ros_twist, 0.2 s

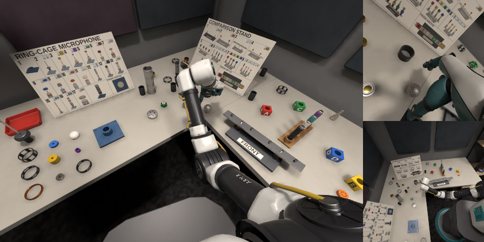R 568 -317 103, 3 3 -100, 50 -87 -1, 96, tips 15 -13 123, 23 104 125, 6 106 125, -10 40 66, -22 39 60. Base. Head -18 48. Camera 101 -27 596, 58 -21 -79, -31 -95 2

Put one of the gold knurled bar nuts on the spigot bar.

twist: {linear: {x: -0.005, y: -0.002, z: 0.002}, angular: {x: 0.00, y: 0.00, z: 0.00}}
gripper: {position: 0.096}
thumb: {thumb_x: 0.000, thumb_y: 0.000, thumb_z: 0.000}
index: {index_x: 0.000, index_y: 0.000, index_z: 0.000}
middle: {middle_x: 0.000, middle_y: 0.000, middle_z: 0.000}
ring: {ring_x: 0.000, ring_y: 0.000, ring_z: 0.000}
little: {little_x: 0.000, little_y: 0.000, little_z: 0.000}
cmd_vel: {linear: {x: 0.214, y: 0.095}, angular: {z: 0.10}}
head: {pan: 0.00, tilt: 0.00}
